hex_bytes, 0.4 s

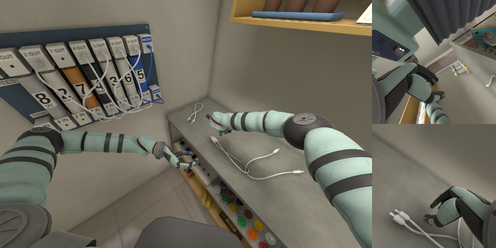R 217 540 484, -7 99 16, 91 0 41, 10, tips 13 23 104, 13 54 104, 6 37 62. L 26 427 259, 95 16 26, -29 21 93, 25, tips 13 -21 104, 18 -59 105, 3 -58 105. Base. Head 10 42. Camera 1498, 0 69 72, 100 0 0

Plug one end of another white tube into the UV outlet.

8647C188D81880A750D707F076D82C7E489382B7F37FF817800800800800800800AF7800800800800800800800800800800800800800800
